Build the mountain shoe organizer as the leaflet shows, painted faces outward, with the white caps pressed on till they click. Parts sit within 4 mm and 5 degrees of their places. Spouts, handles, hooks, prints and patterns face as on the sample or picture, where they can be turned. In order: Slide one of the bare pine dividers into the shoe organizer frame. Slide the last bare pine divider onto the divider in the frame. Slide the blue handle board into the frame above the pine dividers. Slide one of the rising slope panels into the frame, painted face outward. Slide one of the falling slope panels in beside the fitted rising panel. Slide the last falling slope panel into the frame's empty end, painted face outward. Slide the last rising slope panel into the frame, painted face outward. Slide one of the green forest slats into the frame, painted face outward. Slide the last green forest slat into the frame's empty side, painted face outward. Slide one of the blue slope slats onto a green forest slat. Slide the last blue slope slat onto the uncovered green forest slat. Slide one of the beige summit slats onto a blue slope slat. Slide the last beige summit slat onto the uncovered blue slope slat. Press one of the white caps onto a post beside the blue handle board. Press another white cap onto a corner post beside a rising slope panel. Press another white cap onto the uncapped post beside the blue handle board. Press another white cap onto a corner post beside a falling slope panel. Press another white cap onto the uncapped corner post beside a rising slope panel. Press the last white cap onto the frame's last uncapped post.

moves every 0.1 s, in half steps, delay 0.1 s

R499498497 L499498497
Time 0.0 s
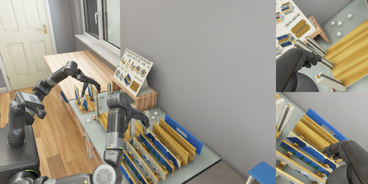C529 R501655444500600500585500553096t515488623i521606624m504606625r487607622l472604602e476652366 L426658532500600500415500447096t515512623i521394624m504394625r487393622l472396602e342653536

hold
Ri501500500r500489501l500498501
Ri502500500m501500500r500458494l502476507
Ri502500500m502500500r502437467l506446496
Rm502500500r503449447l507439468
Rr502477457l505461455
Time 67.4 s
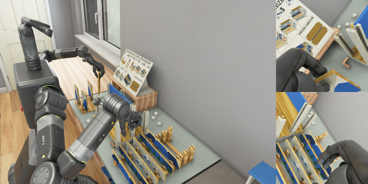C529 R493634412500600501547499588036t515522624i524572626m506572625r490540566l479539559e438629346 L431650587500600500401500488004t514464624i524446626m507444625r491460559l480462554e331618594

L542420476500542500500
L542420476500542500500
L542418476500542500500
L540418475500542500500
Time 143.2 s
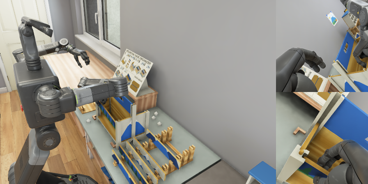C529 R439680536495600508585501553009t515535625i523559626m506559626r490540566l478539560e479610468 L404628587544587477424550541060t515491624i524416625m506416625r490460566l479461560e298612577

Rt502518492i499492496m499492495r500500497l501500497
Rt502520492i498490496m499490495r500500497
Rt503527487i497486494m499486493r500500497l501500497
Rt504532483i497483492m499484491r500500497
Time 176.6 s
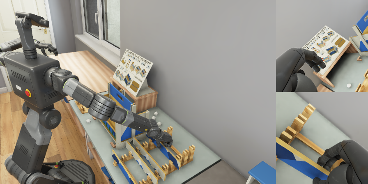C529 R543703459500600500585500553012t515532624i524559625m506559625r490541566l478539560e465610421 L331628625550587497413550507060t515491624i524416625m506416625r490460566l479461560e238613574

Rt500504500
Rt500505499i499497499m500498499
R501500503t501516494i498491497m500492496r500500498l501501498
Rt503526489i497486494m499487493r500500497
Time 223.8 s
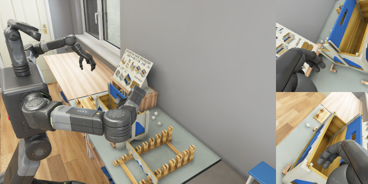C529 R484661475498600500440499580036t515521625i524572625m507572625r490540566l479539560e485603383 L412631575500600500401500514060t515491624i524416625m506416625r490460566l479461560e314604574

R527534462498456499500
R526538464500456500500e505514519 L499498497
R526540464501458498500e506514522
R527540462501458498500
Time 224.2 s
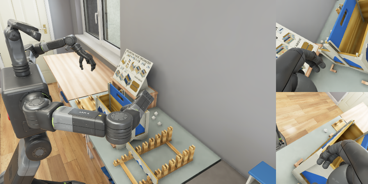C529 R490668468498600500420499560036t515521625i524572625m507572625r490540566l479539560e486608385 L412631574500600500401500514060t515491624i524416625m506416625r490460566l479461560e314604574

R527542462499456497500
R527540462500456500500
R527540462500456500500
R527540462500456500500
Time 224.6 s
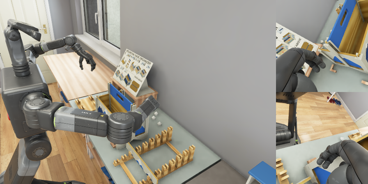C529 R495676461498600500406499534036t515521625i524572625m507572625r490540566l479539560e487611389 L412631574500600500401500514060t515491624i524416625m506416625r490460566l479461560e314604574

R527540462499456497500
R527540462499456497500e501512526
R527542462501458498500e503510530
R527540462500458500500
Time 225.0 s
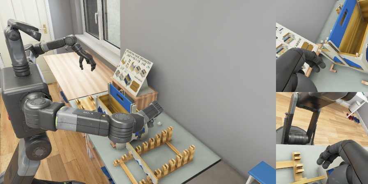C529 R500684454499600499400499505036t515521625i524572625m507572625r490540566l479539560e487615394 L412631575500600500401500514060t515491624i524416625m506416625r490460566l479461560e314604574

R527542462500456500500
R527540462501456498500
R525540461501456498500
R525538461501458498500
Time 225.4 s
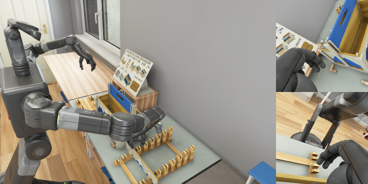C529 R506693447500600500403500477036t515521625i524572625m507572625r490540566l479539560e487618400 L412631575500600500401500514060t515491624i524416625m506416625r490460566l479461560e314604574

R523536465500460500500
R523534469500464500500
R517526475500472500500
R509516485501482498500
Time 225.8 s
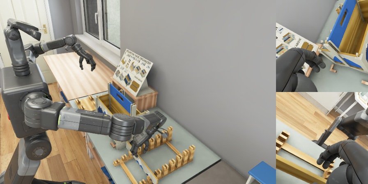C529 R511700441499600500412499452036t515521625i524572625m507572625r490540566l479539560e487622403 L412631575500600500401500514060t515491624i524416625m506416625r490460566l479461560e314604574

R505506491
R500500496498496499500
R499498497
R498498499500500500500
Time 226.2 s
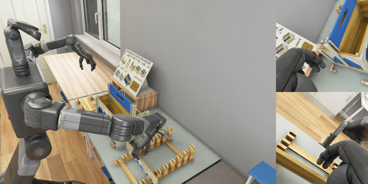C529 R512701440500600500415499447036t515521625i524572625m507572625r490540566l479539560e487623403 L412631574500600500401500514060t515491624i524416625m506416625r490460566l479461560e314604574

hold
hold
hold
L497496493
hold
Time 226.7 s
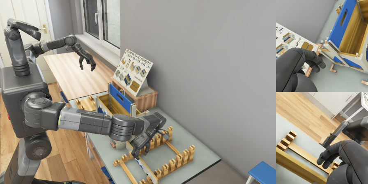C529 R512701440500600500415500447036t515521625i524572625m507572625r490540566l479539560e487623404 L412631575500600500401500514060t515491624i524416625m506416625r490460566l479461560e314604574

hold
hold
R498506496t500504500i500497500m500498501
R497516493t500506500i500495500m500496501
R497528493t500506499i500495500m500496500e497508505
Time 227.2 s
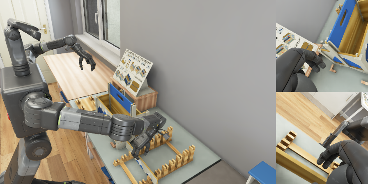C529 R512702440500600500415500447035t515522625i524572625m507571625r490540566l479539560e487623404 L412631574500600500401500514060t515491624i524416625m506416625r490460566l479461560e314604574

R496532495t500506500i500495500m500494500
R498532496t500505500i500495500m500494500
R499528497i500495500m500495500
R499522497t500504500i500495500m500494500
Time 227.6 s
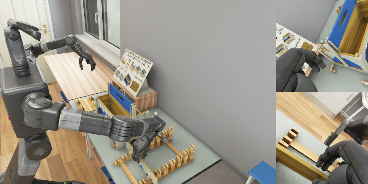C529 R511708439500600500415500447021t515529625i524565625m507565626r490540566l479539560e486625405 L412631574500600500401500514060t515491624i524416625m506416625r490460566l479461560e314604574

R499516497t500505500i500495500m500494500
R498508499t500505500i500495500m500494500
Ri500497500m500499500
Rt501510497i499495499m499495498r500500499l500500499
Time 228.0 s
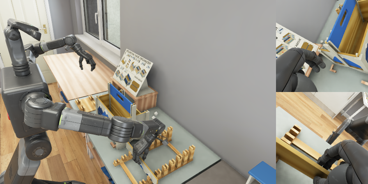C529 R511711439500600500415500447009t515534625i524559626m507558626r490540566l479539560e485628407 L412631574500600500401500514060t515491624i524416625m506416625r490460566l479461560e314604574

Rt502519492i498491496m499490495r500500497l500500497
R499498497t502521491i498490496m499488494l501500497
Rt502518493m499489495r500500497
Rt502521492i498489496m499488494r500500497l501501497
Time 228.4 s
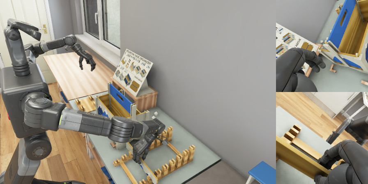C529 R511712439500600500415500447004t515538624i523557625m506557625r490540564l479539557e485628407 L412631574500600500401500514060t515491624i524416625m506416625r490460566l479461560e314604574

Rt502522491m499487494
Rt502521491m500488494r500500497l500500498
Rt502520492i499490496m500489495r500500497l500500498
Rt502518493i499491496m499490495l500500498
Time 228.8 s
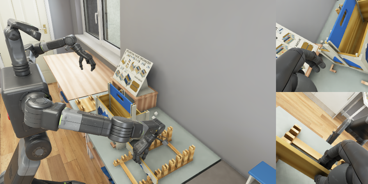C529 R511712439500600500415500447004t515538624i523556625m506556625r490540560l479540554e485628407 L412631574500600500401500514060t515491624i524416625m506416625r490460566l479461560e314604574

Rl501498500
hold
hold
Rl501500501
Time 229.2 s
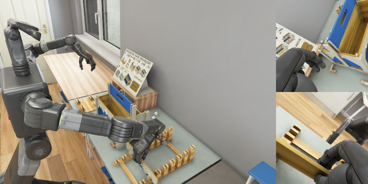C529 R511711439500600500415500447004t515538624i524556625m506556625r491540559l480538554e485628407 L412631574500600500401500514060t515491624i524416625m506416625r490460566l479461560e314604574

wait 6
R498486499
R498468499
R500436500
R500412500501502498500e510446471
R498390503500506500500
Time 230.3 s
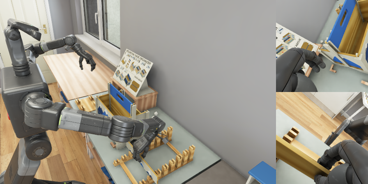C529 R511706439500600500415500447004t515538624i524556625m506556625r491540559l480538554e486625404 L412631574500600500401500514060t515491624i524416625m506416625r490460566l479461560e314604574

R497380505500510500500
R497376510500512500500
R497376512500512500500e504446486
R497374512499512502500e501444491
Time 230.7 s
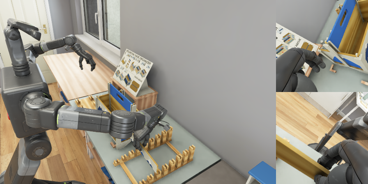C529 R511684440501600500412501452004t515538624i524556625m506556625r491540559l480538554e488613398 L412631574500600500401500514060t515491624i524416625m506416625r490460566l479461560e314604574

R497376512499512502500e500442500
R497376512500512500500e497434501
R497376512500512500500e494428506
R495376516500516500500e490418513
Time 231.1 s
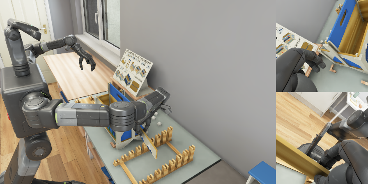C529 R511660443500600500409500459004t515538624i524556625m506556625r491540559l480538554e487602397 L412631574500600500401500514060t515491624i524416625m506416625r490460566l479461560e314604574

R497384521500520500500e486412524
R495410532500528500500e486432527
R494442541500536500500e492464525
R492474544501542503500e498492520
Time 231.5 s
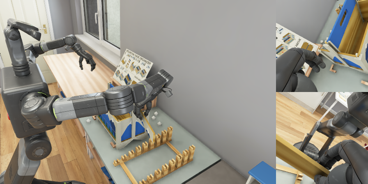C529 R510639448501600500404501472004t515538624i524556625m506556625r491540559l480538554e485586401 L412631574500600500401500514060t515491624i524416625m506416625r490460566l479461560e314604574

R494488545501544503500e501504514 L499498497
R494496545500544500500e503508511
R494496545500542500500
R491496546500542500500
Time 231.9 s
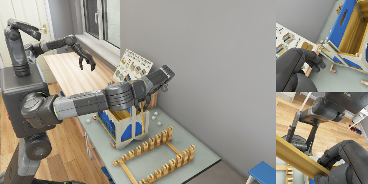C529 R509635457499600499400499500004t515538624i524556625m506556625r491540559l480538554e485586404 L412631574500600500401500514060t515491624i524416625m506416625r490460566l479461560e314604574

R492496544500542500500
R491496546501542498500
R493496547503544499500
R494494545502544501500
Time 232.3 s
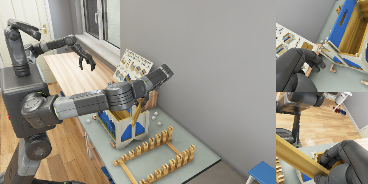C529 R508635467500600499404500528004t515538624i524556625m506556625r491540559l480538554e485586405 L412631574500600500401500514060t515491624i524416625m506416625r490460566l479461560e314604574

R495494544502544501500e502510492
R492496544500542500500e504514493
R492496544500542500500e504516493
R494496545502542501500e501510494
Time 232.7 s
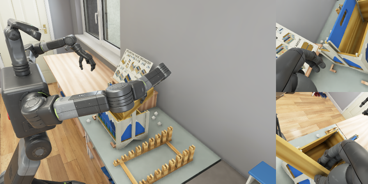C529 R507634476499600499416499555004t515538624i524556625m506556625r491540559l480538554e486588404 L412631574500600500401500514060t515491624i524416625m506416625r490460566l479461560e314604574

R494496545503542499500
R494496545501542498500
R492494544500542500500
R491494546502544501500
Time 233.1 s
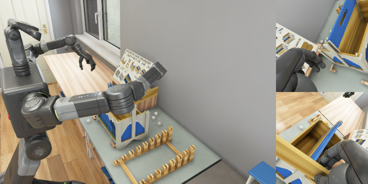C529 R506634485499600500435499576004t515538624i524556625m506556625r491540559l480538554e486588404 L412631574500600500401500514060t515491624i524416625m506416625r490460566l479461560e314604574

R492496544502542501500
R494496545503542499500e494478506
R494498545500542500500e492476509
R491500546500542500500e492474514
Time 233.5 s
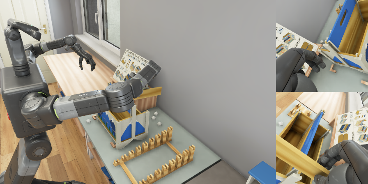C529 R504634495498600501459499591004t515538624i524556625m506556625r491540559l480538554e485586404 L412631574500600500401500514060t515491624i524416625m506416625r490460566l479461560e314604574

R492502544500542500500e492472518
R494502545503542499500
R494502545503544499500
R492502544500544500500
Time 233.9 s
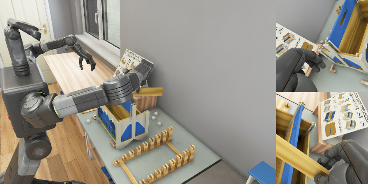C529 R503634504499600501486499599004t515538624i524556625m506556625r491540559l480538554e483580408 L412631574500600500401500514060t515491624i524416625m506416625r490460566l479461560e314604574

R492500544500544500500
R491500546500542500500e471452548
R494500545503542499500e472458551
R494502545501542498500e474470552
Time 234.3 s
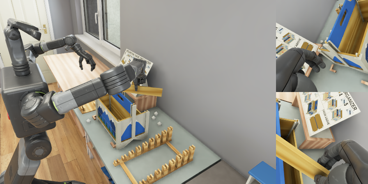C529 R502635514499600501515499599004t515538624i524556625m506556625r491540559l480538554e480573415 L412631574500600500401500514060t515491624i524416625m506416625r490460566l479461560e314604574

R492502544501544498500e478482552
R492506544500544500500e479490555
R494510545502544501500e480498558
R494530545502544501500e484512562
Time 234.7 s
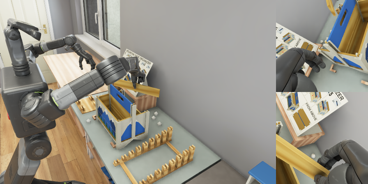C529 R501636523500600502542498591004t515538624i524556625m506556625r491540559l480538554e475569425 L412631574500600500401500514060t515491624i524416625m506416625r490460566l479461560e314604574

R492548544500542500500e488528567
R491566546501542498500e490544571
R492574544501542498500e490558571
R493574543503542499500e491568569
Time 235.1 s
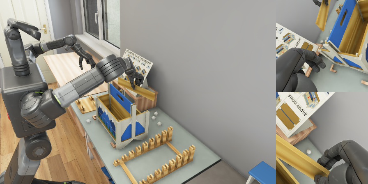C529 R500645533500600502566498575004t515538624i524556625m506556625r491540559l480538554e473574438 L412631574500600500401500514060t515491624i524416625m506416625r490460566l479461560e314604574

R494566538502538501500e491572562
R495550527502528501500e491558546
R496534514501518498500e493542531
R500514504501508498500
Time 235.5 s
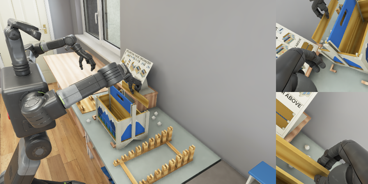C529 R498659541500600502582499557004t515538624i524556625m506556625r491540559l480538554e471586449 L412631574500600500401500514060t515491624i524416625m506416625r490460566l479461560e314604574

hold
hold
hold
hold
R497504498498498496500
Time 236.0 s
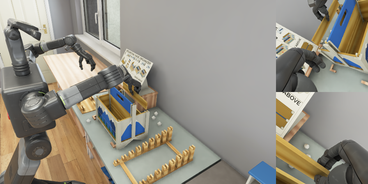C529 R499661542501600503584498554004t515538624i524556625m506556625r491540559l480538554e471589451 L412631574500600500401500514060t515491624i524416625m506416625r490460566l479461560e314604574

R496510500496498495500e498516508
R496514500496498495500e499522509
R498514499e502524504
R499514497
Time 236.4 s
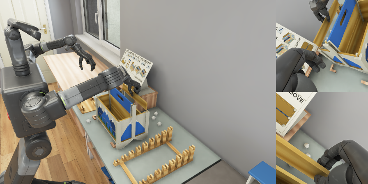C529 R498663542504600500584497555004t515538624i524556625m506556625r491540559l480538554e471591452 L412631574500600500401500514060t515491624i524416625m506416625r490460566l479461560e314604574

R498520496
R500524496e504526500
R498530496e506536501
R500534496
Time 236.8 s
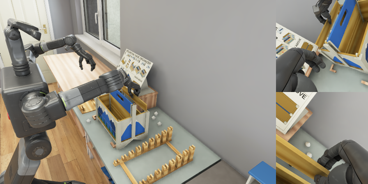C529 R498668542504600500584497555004t515538624i524556625m506556625r491540559l480538554e471595452 L412631574500600500401500514060t515491624i524416625m506416625r490460566l479461560e314604574

R499534497
R499536497
R497536498
R499528497
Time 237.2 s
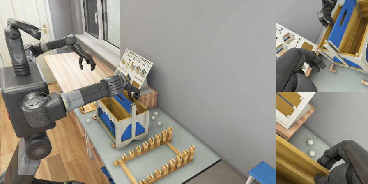C529 R498675542504600500584497555004t515538624i524556625m506556625r491540559l480538554e472601452 L412631574500600500401500514060t515491624i524416625m506416625r490460566l479461560e314603574

R499518497
Re501514503
hold
hold
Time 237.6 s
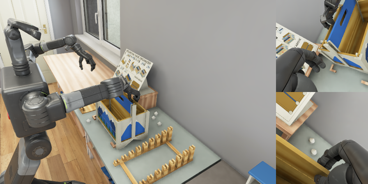C529 R498679542504600500584497555004t515538624i524556625m506556625r491540559l480538554e472604453 L412631574500600500401500514060t515491624i524416625m506416625r490460566l479461560e314604574

hold
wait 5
R498498496t501509497i499495498m500495498l499500500 L501508503500498500500
Rt499500500i500499500m500499500l500500501 L502520513500494500500
Rt500499500i500501500m500501500l501500500 L505542531500490500500
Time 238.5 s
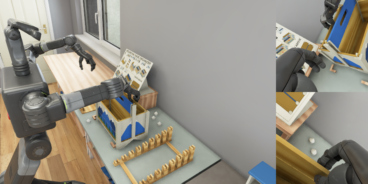C529 R498679542504600500584497555004t515537624i524557625m506556625r491540558l479538554e472605453 L412631574500600500401500513060t515491624i524416625m506416625r490460566l479461560e314604574

Rt500499500i500502500m500502500l501500500 L507562546500486500500
Rt500498500i500502500 L509580559500480500500
Rt500498500i500503500m500503500 L511588564500478500500
R500486496t500492500i500508500m500509500r500500502l500500502 L513594568500478500500
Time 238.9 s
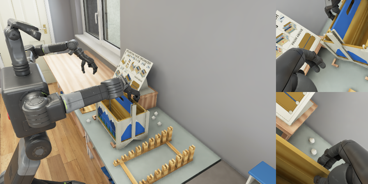C529 R498679542504600500584497555009t515535624i524559625m506559626r491540558l479538554e472605453 L413643583500600499400500505060t515491624i524416625m506416625r490460566l479461560e314605574

R500470496t500487500i500514500m500514500r500500504l500500503 L514594566503478499500
R501442494t500482500i500517500m500517499r500499504 L512592565503478499500
R503422488500498500500t500481500i500518500m500517499r500500502 L511592567503476499500
R510414459500492500500r500500502l500500501 L511592567501476498500
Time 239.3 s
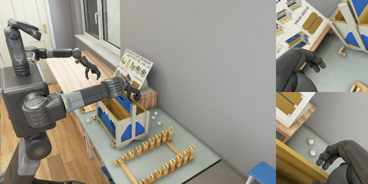C529 R498674542504600500584497555035t515523624i524572625m506572625r491540562l479538557e473602451 L416661597500600499401500490060t515491624i524416625m506416625r490460566l479461560e317608575

R517424429499486502500r500500502l500500501e537442422 L511592567500478500500e544510517
R527436404501482503500e542446397 L514590566500478500500
R529440396501480503500r499500502l500501501e539454388 L516590567503476499500
R527446395499478502500e531466386 L513594568503476499500
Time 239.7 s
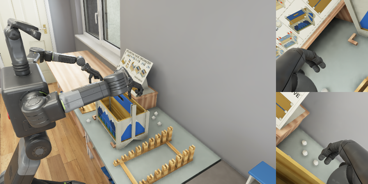C529 R501659531503600501579497561059t515510624i524584625m506584625r491540564l479538558e479591438 L418680610500600499403499475060t515491624i524416625m506416625r490460566l479461560e325610578

R526444397499478502500l500501501e522470388 L512592570503476499500
R525446399498478503500 L512592570503478499500
R526444397498478503500r500500501 L513592568503478499500
R526446397499478502500 L512586563501480498500
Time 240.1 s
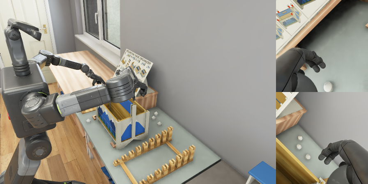C529 R506649511502600501570498572060t515509624i524584625m506584625r490540565l478539559e484585415 L421698624500600499408499460060t515491624i524416625m506416625r490460566l479461560e338617580

R529444396499478502500 L511576556500480500500
R528442398499480502500e491498402 L509554540501484498500
R527442400499480502500e485496407 L506534525501490498500
R524448405499480502500e484500418 L503514511
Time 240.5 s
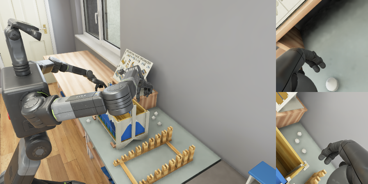C529 R512638492501600500559499581060t515509624i524584625m506584625r490540566l478539559e484584393 L423714635500600499414499449060t515491624i524416625m506416625r490460566l479461560e351629578

R520454416499482502500
R516466438499486502500
R510476459
R505490480499496502500
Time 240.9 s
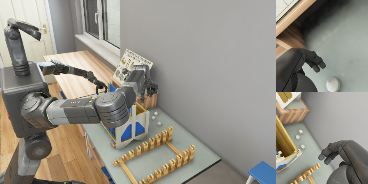C529 R516630476500600500549499587060t515509624i524584625m506584625r490540566l478539559e481585379 L423716637500600499415500447060t515491624i524416625m506416625r490460566l479461560e354631577

hold
hold
hold
hold
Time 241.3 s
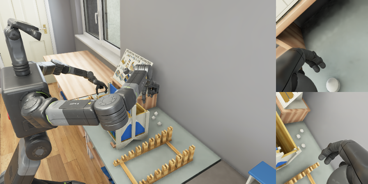C529 R517629474500600500547500588060t515509624i524584625m506584625r490540566l478539559e480586378 L423716637500600499415500447060t515491624i524416625m506416625r490460566l479461560e354631577

hold
L498496499
L500496500
L500496500
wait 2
